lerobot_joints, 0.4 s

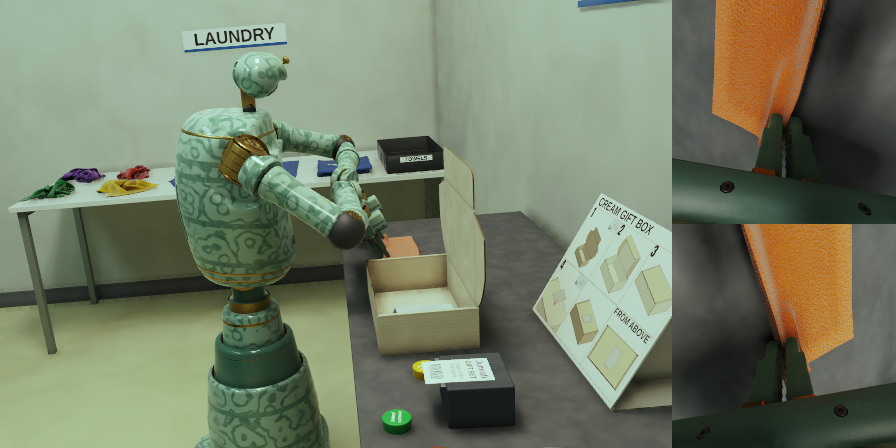R joints 62 29 -85 124 72 -121 42, 410 -81 28, 46 -2 -89, 89 -2 46, 6. L joints 79 33 -102 126 70 -103 41, 413 101 27, 45 -1 -89, -89 1 -45, 6. Torso joints 338. Base. Camera 269 -1857 638, 1 96 -27, 100 -3 -8
{"right_j1.pos": 62.4, "right_j2.pos": 28.7, "right_j3.pos": -85.1, "right_j4.pos": 124.2, "right_j5.pos": 72.1, "right_j6.pos": -120.9, "right_j7.pos": 41.6, "right_grip.pos": 5, "left_j1.pos": 79.3, "left_j2.pos": 32.9, "left_j3.pos": -102.5, "left_j4.pos": 126.2, "left_j5.pos": 69.8, "left_j6.pos": -102.6, "left_j7.pos": 41.4, "left_grip.pos": 5, "t1.pos": 337.6, "forward.pos": 0.0, "left.pos": 0.0, "turn_left.pos": 0.0}

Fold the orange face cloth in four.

{"right_j1.pos": 61.8, "right_j2.pos": 28.6, "right_j3.pos": -85.8, "right_j4.pos": 124.7, "right_j5.pos": 70.8, "right_j6.pos": -121.3, "right_j7.pos": 42.4, "right_grip.pos": 6, "left_j1.pos": 78.6, "left_j2.pos": 32.7, "left_j3.pos": -103.2, "left_j4.pos": 126.9, "left_j5.pos": 68.4, "left_j6.pos": -103.6, "left_j7.pos": 42.9, "left_grip.pos": 6, "t1.pos": 337.6, "forward.pos": 0.0, "left.pos": -0.1, "turn_left.pos": 0.0}
